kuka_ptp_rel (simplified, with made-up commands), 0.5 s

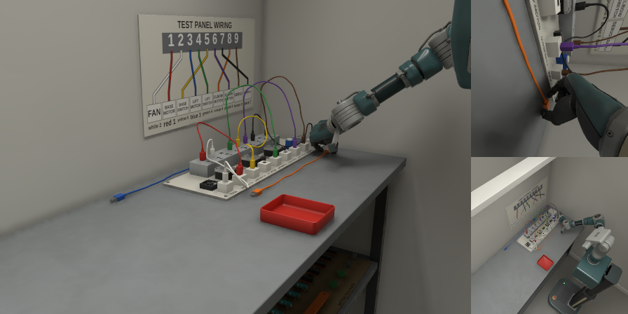R joints 48 67 -87 86 3 -55 54, 516 -517 13, -2 -71 -70, 100 -2 -1, 16, tips 15 25 124, 15 69 125, 6 43 74, -10 40 66, -21 39 60. Torso joints 779. Base. Camera 13 854 399, 51 -81 -28, -85 -53 1

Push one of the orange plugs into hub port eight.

PTP_REL {A1 0.12, A2 0.23, A3 0.08, A4 0.17, A5 0.16, A6 0.03, A7 -0.24}
GRIP(2.9)
SET_thumb({thumb_x -0.2, thumb_y 6.1, thumb_z 0.0})
SET_index({index_x 0.0, index_y -5.1, index_z 0.1})
